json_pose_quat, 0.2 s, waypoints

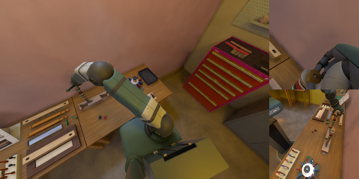R 577 471 289, -8 15 -98, 89 46 0, 12, tips 17 27 106, 18 65 107, 7 43 73. Base. Camera 6 150 978, 50 -18 -84, -33 -94 0
{"arm": {"position": [0.577, 0.471, 0.289], "rotation": [0.075, -0.518, -0.851, -0.044], "gripper": 0.012, "thumb": [0.017, 0.027, 0.106], "index": [0.018, 0.065, 0.107], "middle": [0.007, 0.043, 0.073]}, "base": [0.000, 0.000, 0.000]}

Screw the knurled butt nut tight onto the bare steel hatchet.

{"arm": {"position": [0.577, 0.472, 0.291], "rotation": [0.078, -0.520, -0.850, -0.046], "gripper": 0.000, "thumb": [0.018, 0.040, 0.101], "index": [0.020, 0.052, 0.101], "middle": [0.007, 0.043, 0.070]}}
